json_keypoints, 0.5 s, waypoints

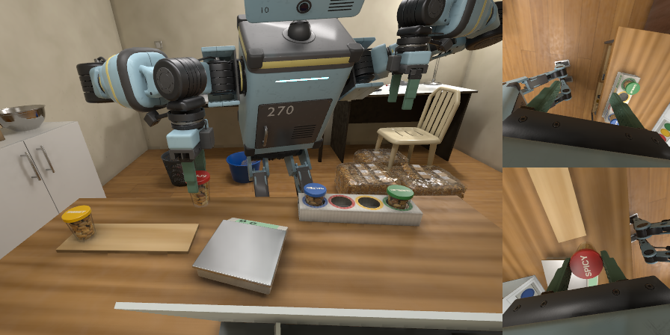R 444 -335 134, -1 -1 -100, -96 27 0, 53. L 333 218 240, 0 -1 -100, 94 -33 0, 92. Base. Camera 912 -284 377, -89 13 -44, 17 98 -5
{"right": {"points": [444.9, -334.4, 254.1, 479.3, -344.9, 133.9, 409.0, -325.3, 134.2]}, "left": {"points": [333.1, 218.7, 360.2, 385.7, 199.7, 240.1, 279.8, 236.4, 240.2]}, "base": [0.0, 0.0, 0.000]}

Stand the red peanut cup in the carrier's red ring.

{"right": {"points": [453.3, -141.4, 269.7, 485.3, -152.2, 149.5, 419.6, -130.4, 149.9]}, "left": {"points": [332.8, 218.8, 360.6, 385.4, 199.6, 240.6, 279.6, 236.4, 240.5]}}
